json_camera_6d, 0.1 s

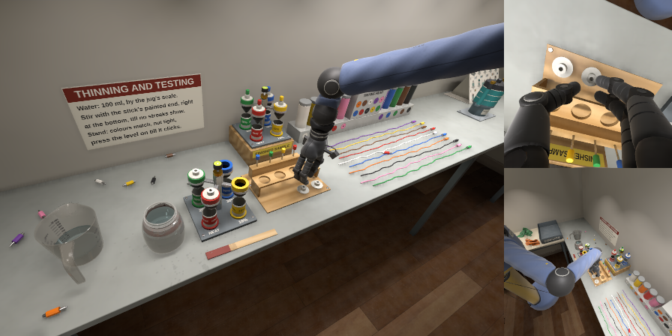R 210 30 955, -7 77 64, -73 40 -56, 25, tips 0 -25 176, 15 22 178, -15 23 178. Base. Camera 695, 7 -77 -63
{"arm": {"position": [0.210, 0.030, 0.955], "rotation": [0.680, 0.505, -0.532, -0.730, 0.397, -0.556], "gripper": 0.025, "thumb": [0.000, -0.025, 0.176], "index": [0.015, 0.022, 0.178], "middle": [-0.015, 0.023, 0.178]}, "base": [0.000, 0.000, 0.000]}

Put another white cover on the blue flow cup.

{"arm": {"position": [0.210, 0.031, 0.956], "rotation": [0.679, 0.507, -0.531, -0.731, 0.397, -0.555], "gripper": 0.025, "thumb": [0.000, -0.024, 0.176], "index": [0.015, 0.023, 0.178], "middle": [-0.015, 0.022, 0.178]}, "base": [0.000, 0.000, 0.000]}
